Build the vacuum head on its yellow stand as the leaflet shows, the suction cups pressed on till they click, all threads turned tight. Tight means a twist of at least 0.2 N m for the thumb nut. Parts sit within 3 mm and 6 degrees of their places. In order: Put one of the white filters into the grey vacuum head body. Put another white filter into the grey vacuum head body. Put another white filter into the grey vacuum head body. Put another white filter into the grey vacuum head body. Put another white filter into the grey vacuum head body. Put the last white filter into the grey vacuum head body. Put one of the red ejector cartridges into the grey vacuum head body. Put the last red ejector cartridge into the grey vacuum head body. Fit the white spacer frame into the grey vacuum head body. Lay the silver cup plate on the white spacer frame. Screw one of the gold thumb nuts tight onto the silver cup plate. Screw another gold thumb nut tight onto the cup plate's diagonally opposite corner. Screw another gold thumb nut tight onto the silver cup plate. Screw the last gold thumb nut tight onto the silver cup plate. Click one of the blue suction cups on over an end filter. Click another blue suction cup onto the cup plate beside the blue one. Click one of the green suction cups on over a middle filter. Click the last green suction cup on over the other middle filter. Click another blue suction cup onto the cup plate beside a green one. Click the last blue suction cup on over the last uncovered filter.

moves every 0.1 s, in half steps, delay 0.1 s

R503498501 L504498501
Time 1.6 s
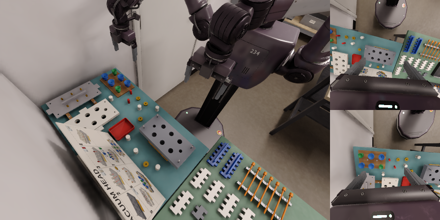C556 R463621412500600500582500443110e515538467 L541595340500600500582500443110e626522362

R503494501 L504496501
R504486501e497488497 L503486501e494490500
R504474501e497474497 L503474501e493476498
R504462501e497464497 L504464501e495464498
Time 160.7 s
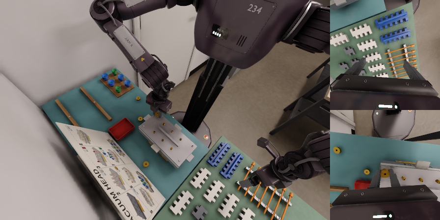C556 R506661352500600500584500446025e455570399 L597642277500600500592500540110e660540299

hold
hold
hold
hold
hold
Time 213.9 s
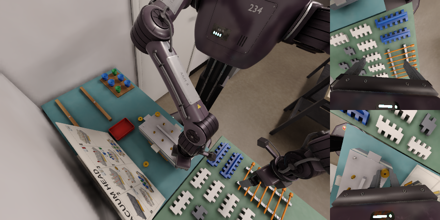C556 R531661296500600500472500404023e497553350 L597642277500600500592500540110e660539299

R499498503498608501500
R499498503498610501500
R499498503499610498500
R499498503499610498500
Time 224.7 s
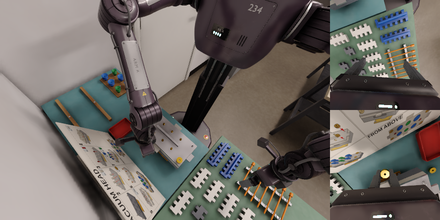C556 R493665309500600500448500585023e473549365 L597642277500600500592500540110e660539299

R493482532500430500500e481486518
R493482532500430500500e481486518
R494484532500430500500e483486517
R494484532500428500500e482490519
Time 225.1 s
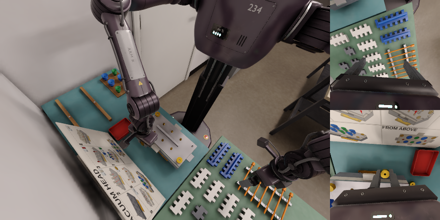C556 R492662315500600500415500552023e469546369 L597642277500600500592500540110e660539299

R493484532500428500500e485490518
R493484532500428500500e482492521
R494484530500430500500e482488521
R494484532500430500500e483498523
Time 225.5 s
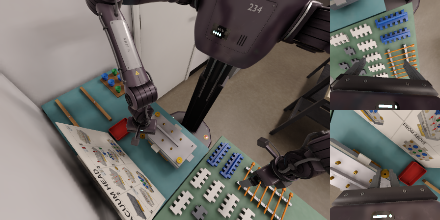C556 R490659321500600500400500500023e464543374 L597642277500600500592500540110e660539299

R494484532500428500500
R493484532502428499500e485488523
R494482532502430499500e488490519
R494486532500430500500e487496522
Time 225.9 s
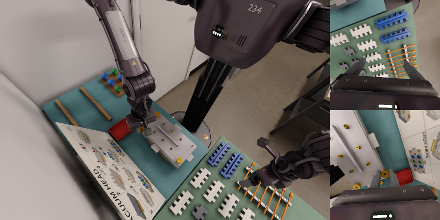C556 R489655328500600500418500442023e460540381 L597642277500600500592500540110e660539299

R493488528500430500500e487498522
R494490524500432500500e491496516
R497492520500438500500e495496510
R499496520500450500500e491506516
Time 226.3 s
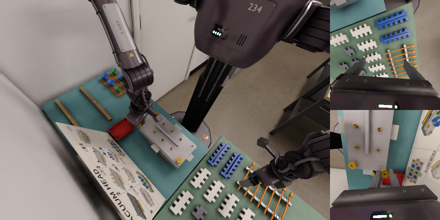C556 R488653333500600500457500410023e457539385 L597642277500600500592500540110e660539299

R496500518500464500500e488516519
R497508516500482500500e490520514
R498516511e496524506
R499520509e498518501
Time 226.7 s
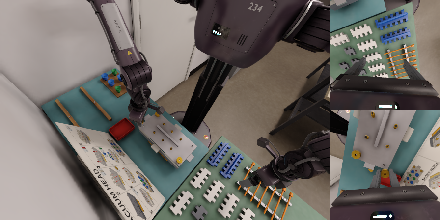C556 R488654336500600500473500404023e455542388 L597642277500600500592500540110e660539299

R499514504500500500500
R501506502
hold
hold
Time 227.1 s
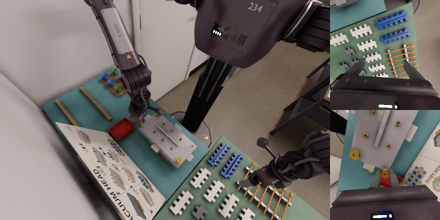C556 R487657336500600500473500404023e455545388 L597642277500600500592500540110e660539299

hold
R499500503
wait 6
R503498501
R506500500
R509500501
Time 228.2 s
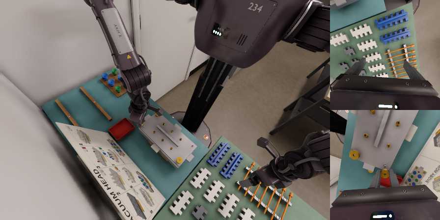C556 R487657336500600500473500404023e455545388 L597642277500600500592500540110e660539299

R509502501
R510502498
R510502498
R506502500
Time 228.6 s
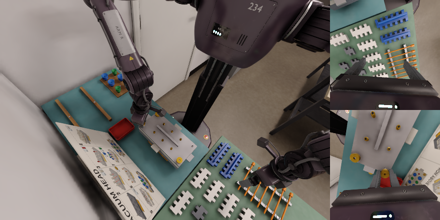C556 R490658335500600500473500404023e456546386 L597642277500600500592500540110e660539299

R503506501
R503508501
R501510502
R499510503
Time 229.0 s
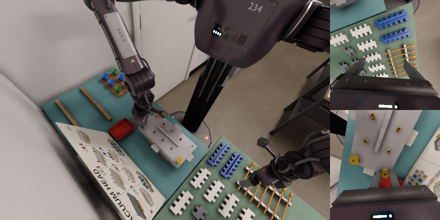C556 R491659335500600500473500404023e457546385 L597642277500600500592500540110e660539299

R499508504
R499506504
hold
R499500503
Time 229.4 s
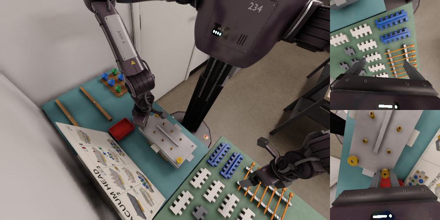C556 R491660335500600500473500404023e457547385 L597642277500600500592500540110e660539299

hold
hold
hold
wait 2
R501500502500504500500
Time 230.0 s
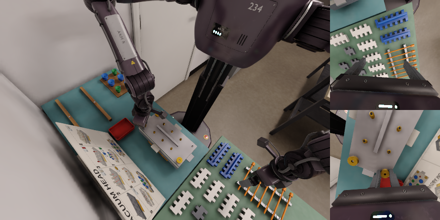C556 R491660335500600500473500404023e457547385 L597642277500600500592500540110e660539299

R501500502500526500500
R501500502499554498500
R501500502499580498500
R501500502500598500500
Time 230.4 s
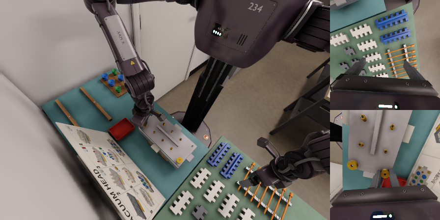C556 R491660335500600500454500411023e456549386 L597642277500600500592500540110e660539299

R501500502500604500500
R501500504498606501500
R501500504500604500500e500522506
R501500504500606500500
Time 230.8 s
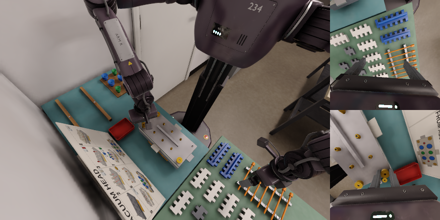C556 R490660335500600500405500469023e455554389 L597642277500600500592500540110e660539299

R501500504500606500500
R501500504500606500500
R501500504500606500500e501518504
R501500504500606500500
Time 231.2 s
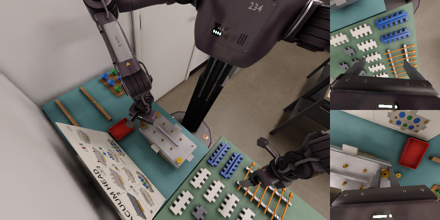C556 R490660335500600500417500555023e455560392 L597642277500600500592500540110e660539299

R501500504500606500500
R501500504500606500500
R501500504500606500500
R501500504500604500500e503516503
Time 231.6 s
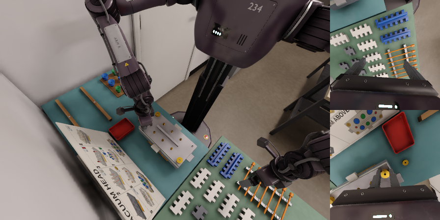C556 R490660335500600500473500596023e455563394 L597642277500600500592500540110e660539299

R501500502500606500500
R503500501500606500500
R503500501500606500500e501502497
R501500502500606500500
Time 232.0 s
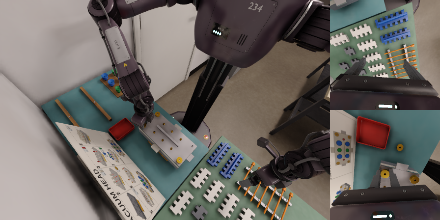C556 R490661335500600500550500586023e455567395 L597642277500600500592500540110e660539299

R501500502500606500500e501502497
R501500502500606500500e500494494
R501500502500604500500
R501500502500606500500e501500497
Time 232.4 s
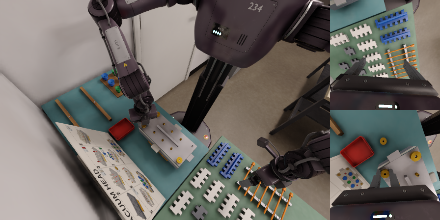C556 R490661335500600500597500523023e455566395 L597642277500600500592500540110e660539299

R501500502500606500500e501496496
R501500502500598500500
R501500502500562500500
R501500502500522500500
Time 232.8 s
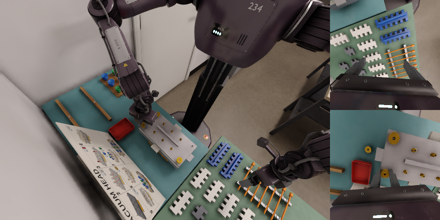C556 R491661335500600500586500448023e455567395 L597642277500600500592500540110e660539299

hold
hold
R501500502500500500512
hold
hold
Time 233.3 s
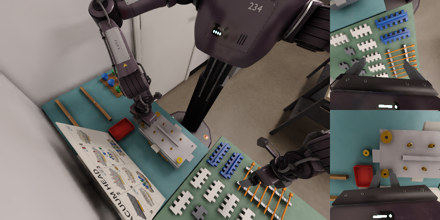C556 R491661335500600500580500440023e455568395 L597642277500600500592500540110e660539299

hold
hold
hold
R499498503498486501500
R499498503498460501500
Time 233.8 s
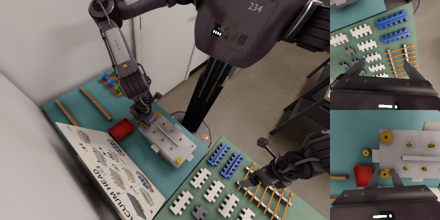C556 R491661335500600500580500440035e455568395 L597642277500600500592500540110e660539299

R501498502500432500500e498484490
R501500502500410500500
R501498502500398500500
R501498504500394500500
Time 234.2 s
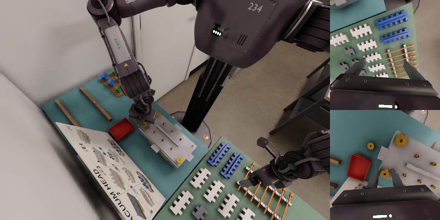C556 R490661335500600500599500483035e455565394 L597642277500600500592500540110e660539299

R499498503500394500500e500478487
R499500504500394500500
R501498502500394500500
R499498503500394500500e502478487
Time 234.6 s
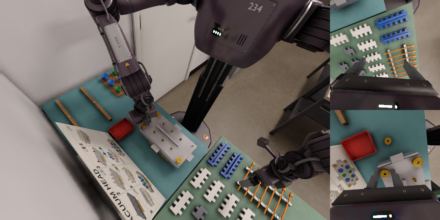C556 R491661335500600500580500560035e455561392 L597642277500600500592500540110e660539299

R499498503500394500500
R501498502498394501500
R501498502498396501500
R499498503500394500500e505478483
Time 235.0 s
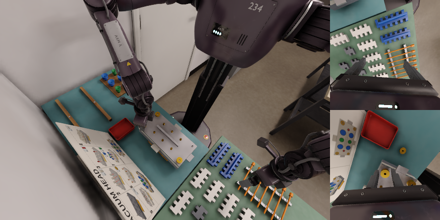C556 R491661335500600500512500599035e455557390 L597642277500600500592500540110e660539299

R501500502500394500500
R501498502500394500500e507476483
R499498504500394500500
R499498504500394500500
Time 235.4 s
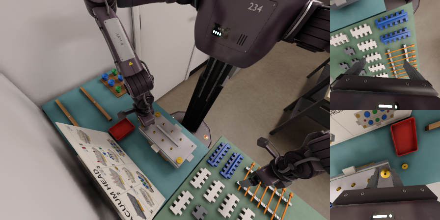C556 R491661335500600500437500577035e456552387 L597642277500600500592500540110e660539299

R499500504500394500500
R501498502500394500500e505490492
R501498502500394500500
R499498503499394498500e501498497 Le497502497
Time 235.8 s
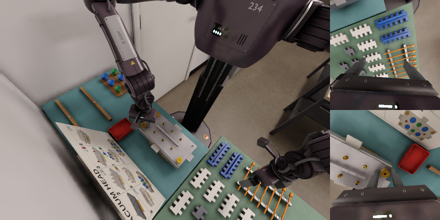C556 R491661335500600500400500507035e457548385 L597642277500600500592500540110e660539299

R499498503499394498500
R499500503498396501500e502504499 Le494498496
R499500503498394501500
R499500504500394500500e501504497 Le492498496
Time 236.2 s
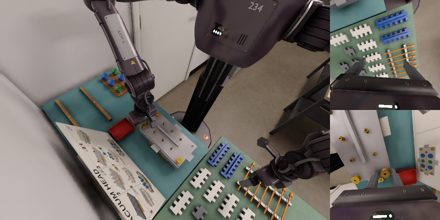C556 R491660335500600500426500433035e457547385 L597642277500600500592500540110e660539299

R501498502500394500500
R501498502500394500500
R500496500500418500500
R501500504500462500500
